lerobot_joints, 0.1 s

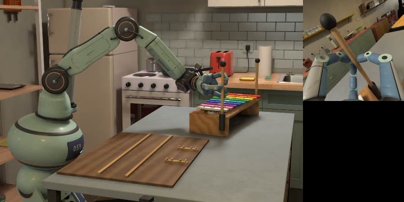R joints -20 41 89 -118 72 -68, 702 43 210, 79 -61 3, -29 -42 -86, 15, tips 0 -15 132, 14 8 133, -13 7 131. Torso joints 265. Base. Camera 989 -1700 483, -32 93 -19, 95 32 -1
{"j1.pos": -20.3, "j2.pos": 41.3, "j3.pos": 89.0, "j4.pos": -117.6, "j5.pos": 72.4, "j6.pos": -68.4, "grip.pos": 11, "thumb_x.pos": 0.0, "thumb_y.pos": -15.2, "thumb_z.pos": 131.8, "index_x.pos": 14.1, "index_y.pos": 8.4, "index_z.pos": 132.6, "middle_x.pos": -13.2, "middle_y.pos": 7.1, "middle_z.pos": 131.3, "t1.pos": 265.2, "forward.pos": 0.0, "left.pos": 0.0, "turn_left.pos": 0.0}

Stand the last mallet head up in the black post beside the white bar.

{"j1.pos": -20.1, "j2.pos": 43.4, "j3.pos": 88.5, "j4.pos": -118.3, "j5.pos": 73.0, "j6.pos": -66.8, "grip.pos": 0, "thumb_x.pos": 0.0, "thumb_y.pos": -13.7, "thumb_z.pos": 130.9, "index_x.pos": 10.3, "index_y.pos": 5.9, "index_z.pos": 130.3, "middle_x.pos": -11.1, "middle_y.pos": 7.2, "middle_z.pos": 130.3, "t1.pos": 265.2, "forward.pos": 0.0, "left.pos": 0.1, "turn_left.pos": 0.0}
